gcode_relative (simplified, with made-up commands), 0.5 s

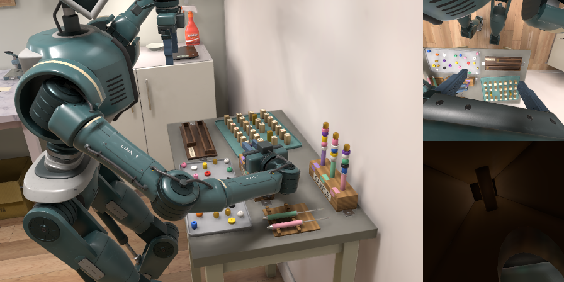R 460 26 889, -37 93 -5, -93 -37 0, 19. L 245 153 1125, 0 0 -100, 0 100 0, 110. Base. Camera 423 -1051 1478, -6 88 -47, 100 4 -6

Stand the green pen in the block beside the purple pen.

T1 G91 G1 X27.2 Y-65.2 Z2.8 A0.0 B0.0 C0.0 S26.1
